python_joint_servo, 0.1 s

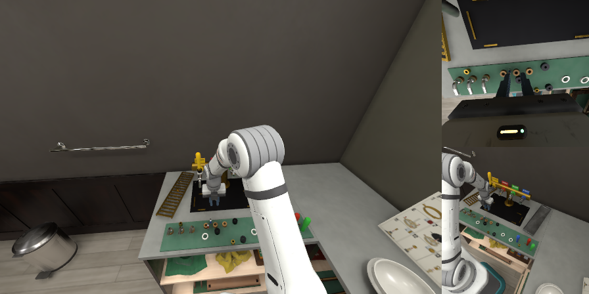R joints -31 34 107 0 39 19, 504 261 148, 0 0 -100, 21 -98 0, 22. Torso joints 552. Base. Camera 12 162 806, 84 11 -53, 13 -99 0
arm.servo_j([-0.533, 0.585, 1.876, -0.006, 0.679, 0.325])
arm.gripper.move(0.022)
torso.move(0.552)
base.move(0.000, 0.000, 0.000)

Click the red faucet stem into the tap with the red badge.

arm.servo_j([-0.605, 0.602, 1.972, 0.000, 0.568, 0.392])
